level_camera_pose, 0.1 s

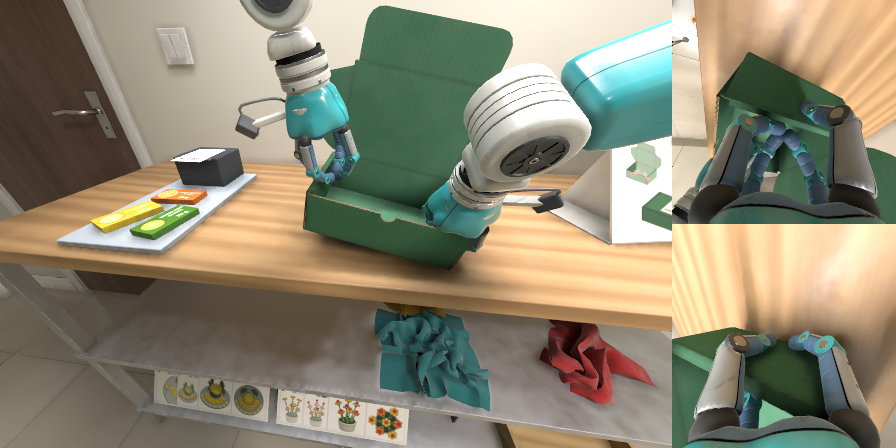R 180 212 308, 14 85 50, -79 40 -46, 22, tips 0 -21 123, 16 0 122, 0 15 121, -14 0 120. L -4 121 341, 23 95 21, -84 9 53, 29, tips 0 33 125, 7 0 116, 0 -9 116, -7 0 116. Base. Head 12 32. Camera 238, 0 53 85, 100 0 0
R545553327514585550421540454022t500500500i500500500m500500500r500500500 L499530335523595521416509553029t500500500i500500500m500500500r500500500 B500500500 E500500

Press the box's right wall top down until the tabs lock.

R540553325512585551423541451007t500506498i495501498m501500499 L495536331532593516416520550014t500474491i499500499m500502499r501500499
